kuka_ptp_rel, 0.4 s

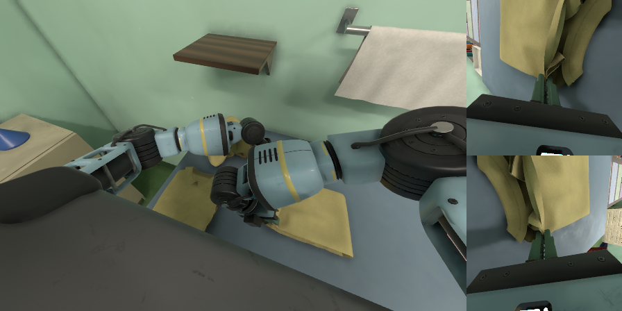R joints 120 -10 -120 99 -84 99 105, 346 -38 44, 10 -64 -77, 1 -77 64, 4. L joints 88 22 -76 86 92 -61 -128, 500 -37 43, -10 -64 -76, -2 77 -64, 4. Torso joints 418. Base. Head 20 52. Camera 179 26 518, 58 21 -78, 35 -94 0

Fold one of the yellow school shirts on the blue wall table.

R: PTP_REL {A1 -0.07, A2 -0.02, A3 -0.06, A4 -0.05, A5 -0.06, A6 -0.04, A7 0.00}
R: GRIP(2.4)
L: PTP_REL {A1 -0.13, A2 -0.10, A3 -0.05, A4 -0.22, A5 -0.05, A6 0.10, A7 -0.18}
L: GRIP(2.4)
